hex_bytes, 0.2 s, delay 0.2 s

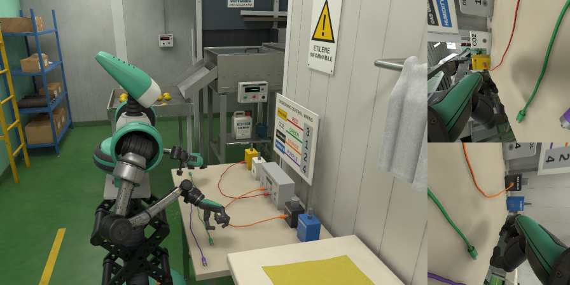R 17 823 1172, 24 71 -66, 95 -1 32, 15, tips 17 26 106, 17 68 108, 6 43 74, -10 40 66, -22 39 60. L -101 826 1769, -2 71 70, -100 0 -3, 15, tips 17 -26 106, 17 -68 108, 6 -43 74, -10 -40 66, -21 -39 60. Base. Camera 879, 0 35 94, 100 1 0

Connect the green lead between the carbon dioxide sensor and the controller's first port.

83C79D84982F80B828D728008008008008008008008008008008008008008008008198678757CF7F27D9D89800800800800800800800800800800800800800800800800800800
